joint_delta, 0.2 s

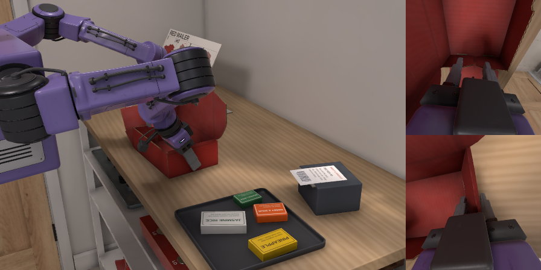R joints 97 16 60 101 -98 -74 120, 516 -20 25, 46 -2 -89, -5 -100 0, 32. L joints 104 42 62 95 -57 -83 -27, 529 201 80, 2 0 -100, -98 18 -2, 48. Torso joints 793. Base. Camera -73 -1025 596, 49 78 -39, 84 -54 -3

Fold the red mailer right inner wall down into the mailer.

R508516490521463505515490 L487495499485500505489501 B500500500
